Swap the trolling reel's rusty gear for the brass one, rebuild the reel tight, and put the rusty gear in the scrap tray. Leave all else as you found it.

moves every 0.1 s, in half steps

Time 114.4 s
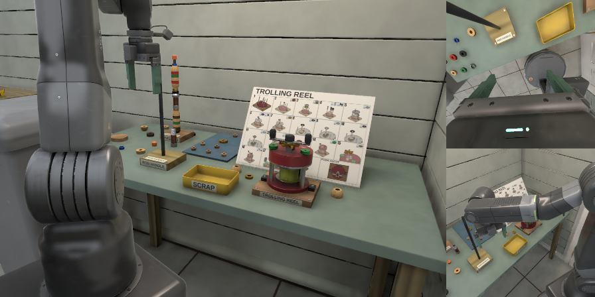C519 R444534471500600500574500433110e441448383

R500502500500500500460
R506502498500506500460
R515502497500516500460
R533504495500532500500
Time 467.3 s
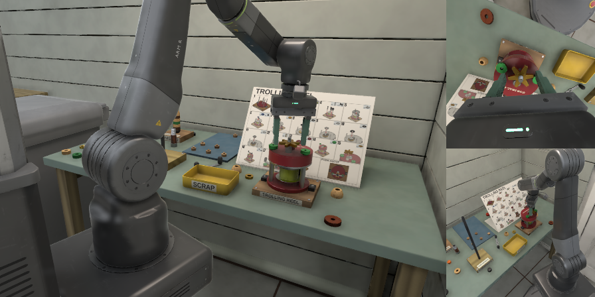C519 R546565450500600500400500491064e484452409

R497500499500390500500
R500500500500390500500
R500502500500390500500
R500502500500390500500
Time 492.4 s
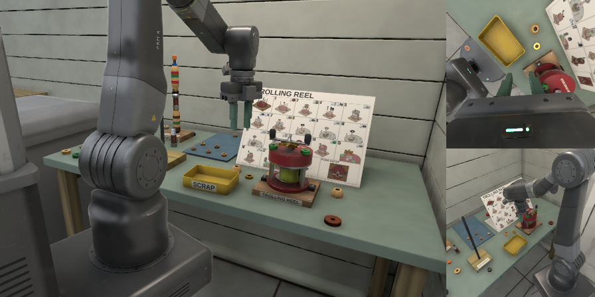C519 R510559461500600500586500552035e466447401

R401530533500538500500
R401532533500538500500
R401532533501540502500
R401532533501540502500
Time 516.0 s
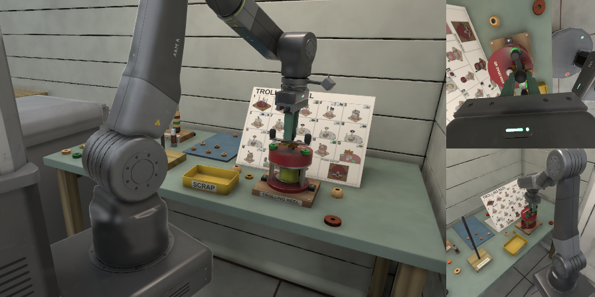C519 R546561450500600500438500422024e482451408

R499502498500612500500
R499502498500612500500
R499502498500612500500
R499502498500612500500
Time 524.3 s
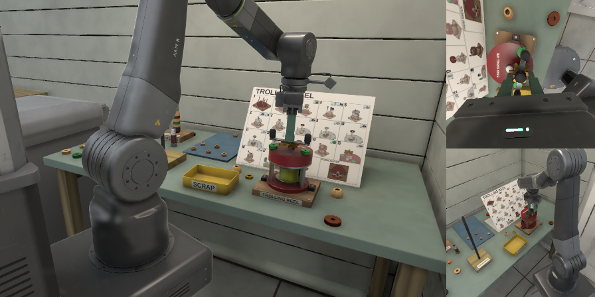C519 R546561450500600500489500401033e482451408

R500502500500388500500
R499502498500388500500
R499502498499388498500
R500502500499390498500
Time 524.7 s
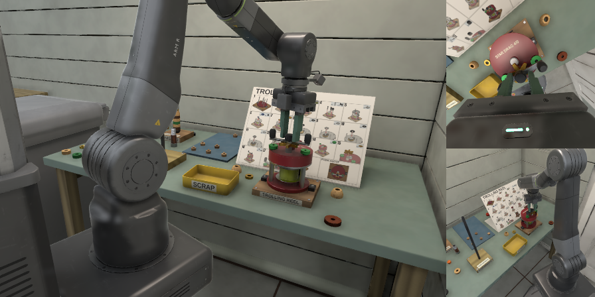C519 R546561450500600500567500426033e482451408

R500502500498390501500
R500502500498388501500
R500502500500388500500
R497500499500388500500
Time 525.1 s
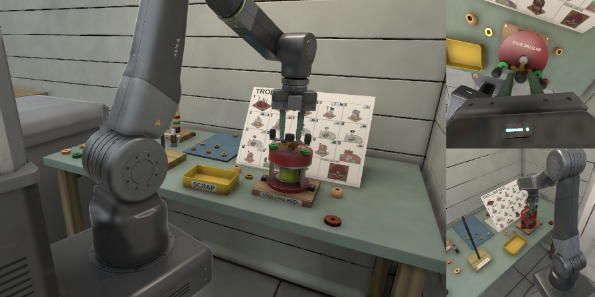C519 R546562450500600500600500501033e482452408

R499500498500388500500
R500502500500390500500
R500502500500390500500
R500502500500388500500
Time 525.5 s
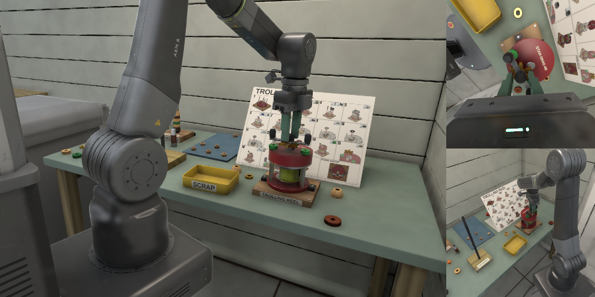C519 R546561450500600500574500567033e482452408

R499502498500396500467
R499502498500432500500
R500500500500480500500
R500502500500540500500
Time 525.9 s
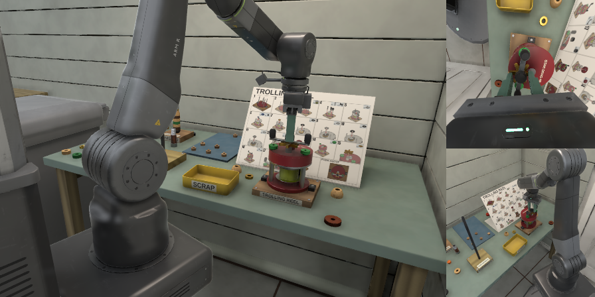C519 R546561450500600500523500597026e482451408

R499502498500588500500
R499502498500608500500
R499502498500612500500
R499502498500612500500
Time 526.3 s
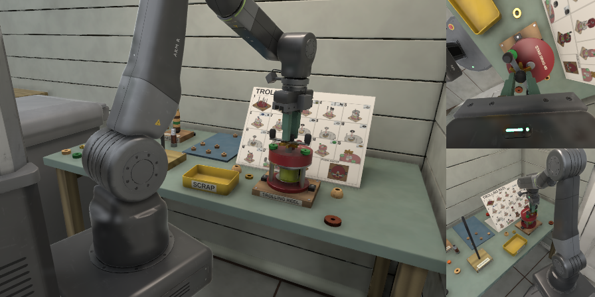C519 R546561450500600500582500557023e482452408

R499502498500612500500
R500502500500612500500
R500502500500612500500
R500502500499612498500
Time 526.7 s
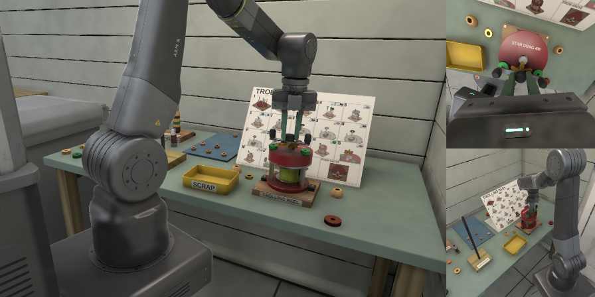C519 R546561450499600500597501477023e482452408

R500502500499612498500
R500502500499612498500
R500502500499612498500
R500502500499612498500
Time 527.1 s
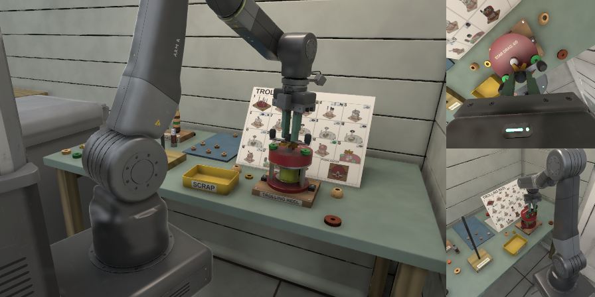C519 R546561450500600500547500412023e482452408

R499502498499612498500
R499502498499612498500
R499502498500612500500
R499502498500612500500
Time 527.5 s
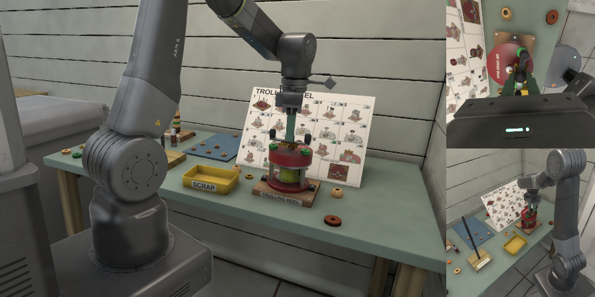C519 R546561450500600500466500406023e482451408

R499502498500612500500
R499502498500612500500
R499502498500612500500
R499502498500612500500
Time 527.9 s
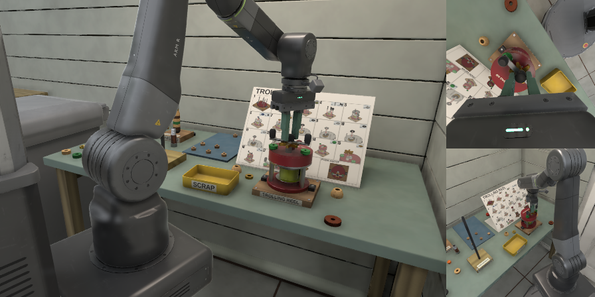C519 R546562450500600500407500463023e482451408

R499502498500612500500
R499502498500612500500
R499502498500606500510
R499502498500566500509
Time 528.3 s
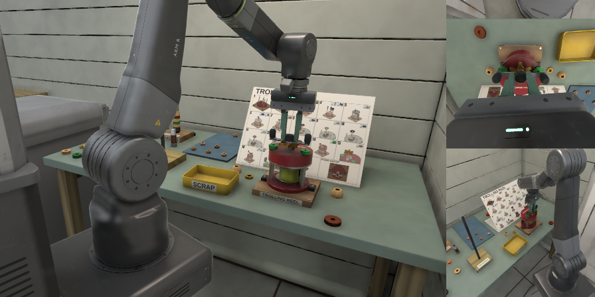C519 R546562450500600500410500543023e482451408

R499502498500524500500
hold
hold
hold
hold
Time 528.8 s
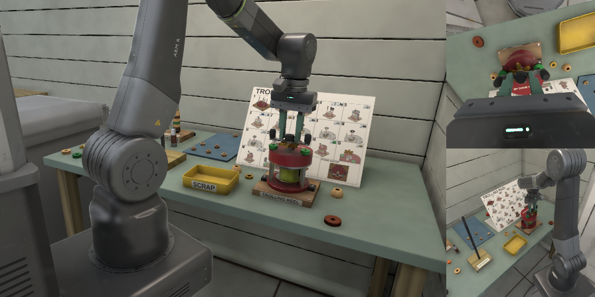C519 R546562450500600500415500553032e482451408

hold
R500502500500452500500
R500502500500406500500
R498502501500390500500
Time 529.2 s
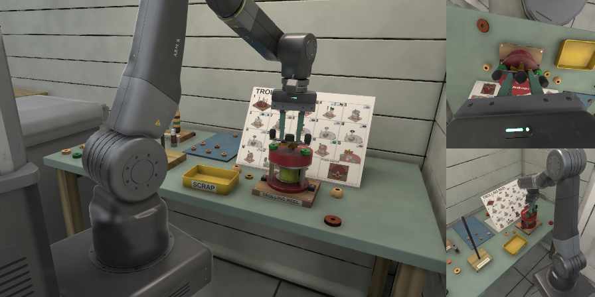C519 R546562450500600500401500511032e482452408

R498502501500390500500
R500502500500388500500
R499502498500388500500
R499500498500388500500
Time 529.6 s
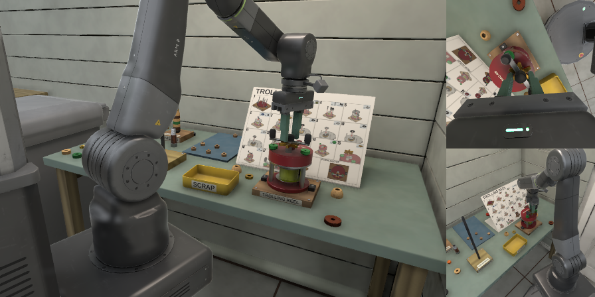C519 R546562450500600500419500441032e482452408

R500500500500388500500
R500502500500390500500
R499502498500390500500
R499502498500388500500
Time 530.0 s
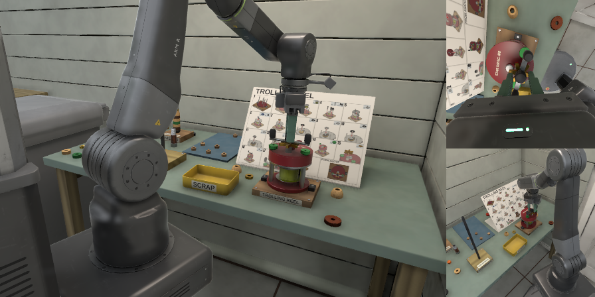C519 R546562450500600500489500401032e482451408

R500502500500388500500
R500502500500388500500
R500502500500388500500
R499502498500390500500
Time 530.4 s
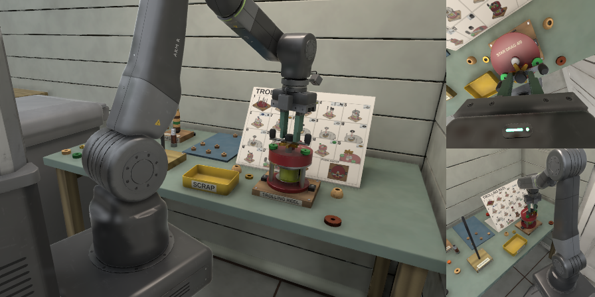C519 R546562450500600500575500433032e482452408

R499502498500390500500
R499500498500388500500
R500500500500388500500
R500502500500388500500
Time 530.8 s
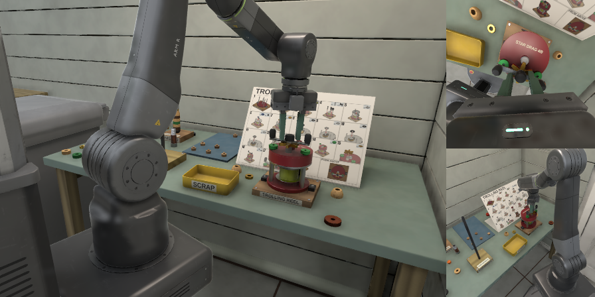C519 R546562450500600500600500501032e482451408

R498502501500388500500
R498502501500390500500
R500502500500390500500
R499502498500388500500
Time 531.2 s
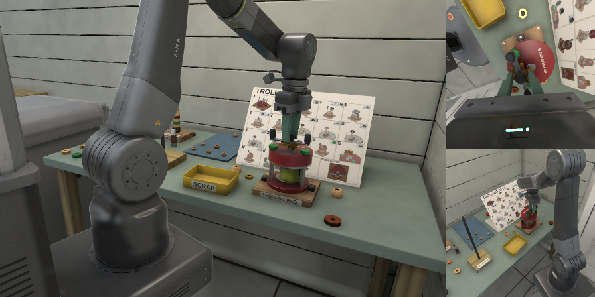C519 R546562450499600500558500581032e482452408

R499500498500396500468
R500500500500432500500
R500502500502480499500
R500502500502540499500
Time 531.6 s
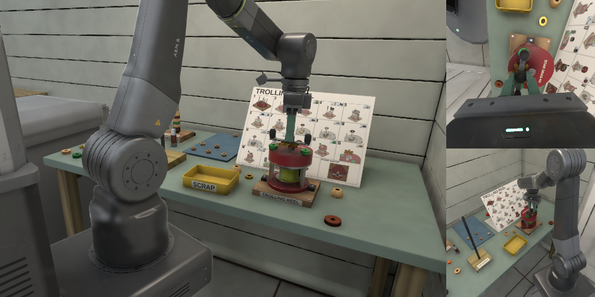C519 R546562450500600500527500596024e482452408

R500502500500590500500
R500502500500612500500
R499502498500616500500
R499502498500616500500
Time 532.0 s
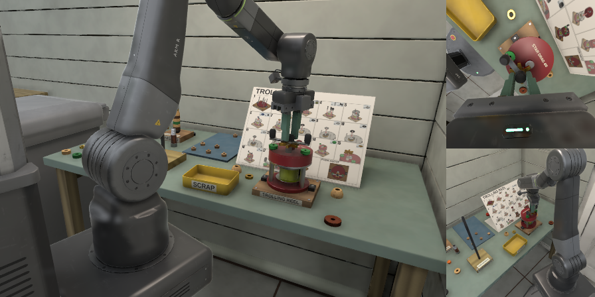C519 R546562450500600500589500546024e482452408

R499502498500616500500
R499502498500616500500
R499502498500616500500
R499502498500616500500
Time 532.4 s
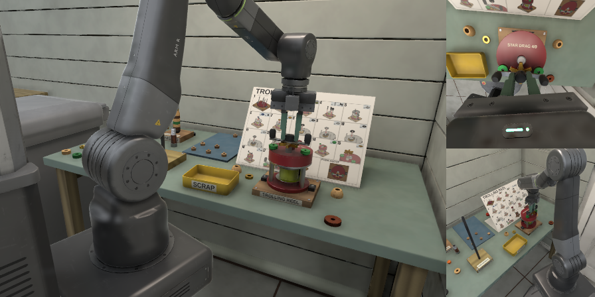C519 R546562450500600500592500461024e482452408

R499502498500616500500
R499502498500616500500
R499502498500616500500
R499502498500616500500
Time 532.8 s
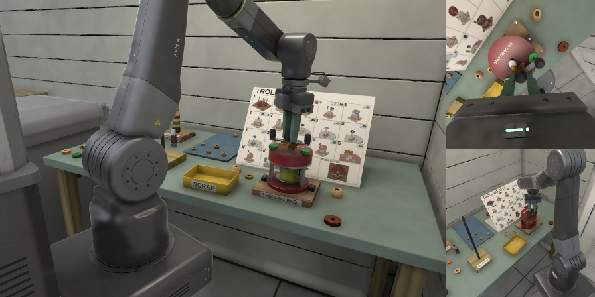C519 R546562450500600500540500408024e482451408

R497502499500616500500
R497502499500616500500
R500502500500618500500
R500502500500618500500
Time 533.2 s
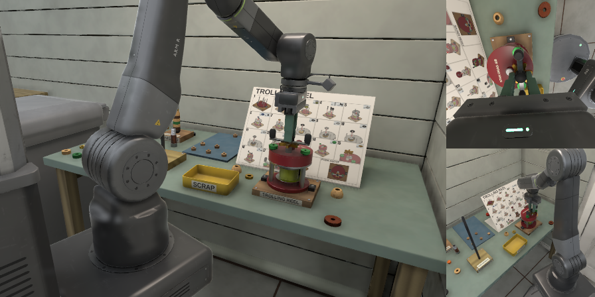C519 R546562450500600500447500415024e482452408

R499502498500618500500
R499502498500618500500
R499502498500610500500
R499502498500572500500
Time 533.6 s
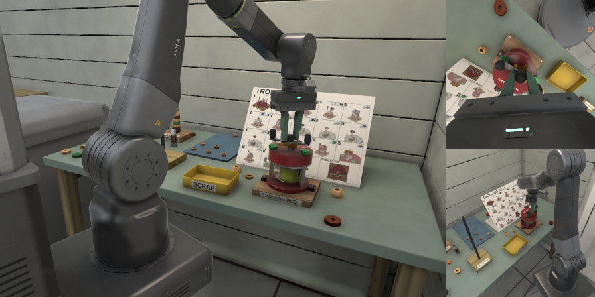C519 R546562450500600500402500480024e482452408

hold
hold
R499502498500502500500
hold
R499502498500508500500
